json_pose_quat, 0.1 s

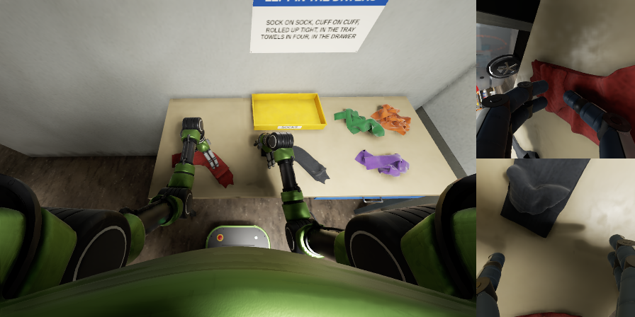R 524 -131 877, 0 0 -100, -86 -51 0, 126, tips 0 -75 145, 12 74 147, -12 74 147. L 472 127 860, -61 -44 -66, 53 39 -75, 19, tips 0 18 146, 12 -17 147, -12 -17 147. Base. Head 0 63. Camera 97 0 1674, 45 0 -89, 0 -100 0
{"right": {"position": [0.524, -0.131, 0.877], "rotation": [0.001, -0.870, 0.493, 0.000], "gripper": 0.126, "thumb": [0.000, -0.075, 0.145], "index": [0.012, 0.074, 0.147], "middle": [-0.012, 0.074, 0.147]}, "left": {"position": [0.472, 0.127, 0.860], "rotation": [0.187, -0.413, -0.812, 0.369], "gripper": 0.019, "thumb": [0.000, 0.018, 0.146], "index": [0.012, -0.017, 0.147], "middle": [-0.012, -0.017, 0.147]}, "base": [0.000, 0.000, 0.000], "head": [0.000, 1.100]}

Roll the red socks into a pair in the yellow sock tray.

{"right": {"thumb": [0.000, -0.075, 0.146], "middle": [-0.012, 0.074, 0.146]}, "left": {"position": [0.482, 0.134, 0.864], "rotation": [0.177, -0.417, -0.822, 0.346], "thumb": [0.000, 0.019, 0.146], "index": [0.012, -0.018, 0.147], "middle": [-0.012, -0.017, 0.146]}, "head": [0.001, 1.099]}
